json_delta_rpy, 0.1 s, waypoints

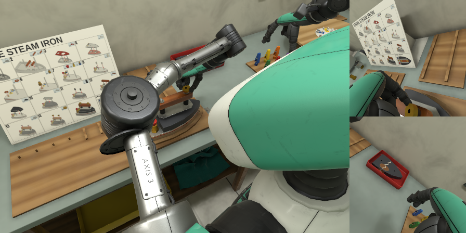R 380 -419 242, 1 0 -100, 98 -20 1, 96, tips 15 -12 123, 24 106 124, 6 106 125, -10 40 66, -21 39 59. L 500 -137 156, 4 3 -100, -82 -57 -5, 9, tips 15 -30 124, 15 -64 125, 7 -45 63, -10 -42 56, -22 -41 51. Base. Camera 73 240 655, 53 -40 -75, -63 -78 -2

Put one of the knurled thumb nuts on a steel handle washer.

{"right": {"position": {"x": 0.7, "y": 0.1, "z": -0.2}, "thumb": {"thumb_x": 0.7, "thumb_y": -0.7, "thumb_z": 0.2}, "middle": {"middle_x": 0.0, "middle_y": 0.1, "middle_z": 0.0}, "ring": {"ring_x": -0.1, "ring_y": 0.0, "ring_z": -0.1}, "little": {"little_x": 0.2, "little_y": -0.1, "little_z": 0.0}}, "left": {"position": {"x": 0.9, "y": 0.1, "z": -1.1}, "rotation": {"roll": -0.1, "pitch": -0.5, "yaw": 0.5}, "grip": 0.00, "thumb": {"thumb_x": 2.4, "thumb_y": -15.6, "thumb_z": -4.5}, "index": {"index_x": 2.8, "index_y": 15.8, "index_z": -5.3}, "middle": {"middle_x": 0.0, "middle_y": 0.0, "middle_z": -0.1}, "ring": {"ring_x": 0.7, "ring_y": 0.6, "ring_z": 0.5}, "little": {"little_x": 0.4, "little_y": 0.0, "little_z": -0.1}}, "base": {"forward": 0.1, "left": 0.0, "turn_left": 0.0}}
